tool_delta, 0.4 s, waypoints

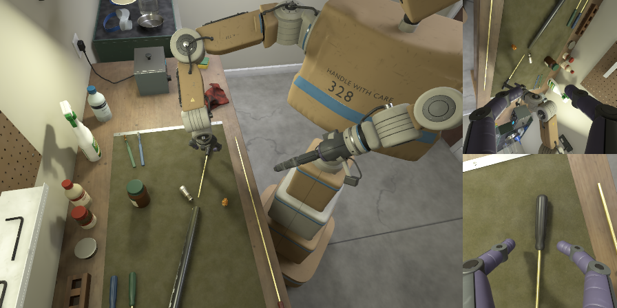R -58 873 654, 4 94 34, 99 0 -11, 59, tips 0 -43 146, 0 32 147. L 165 529 356, -67 74 11, -66 -51 -55, 59, tips 0 43 146, 0 -32 147. Camera 918, 4 81 58, 100 -5 0

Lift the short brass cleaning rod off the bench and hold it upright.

R500500517500500500478t500515500i500490499 L557433570479470446481t500488499i500514497
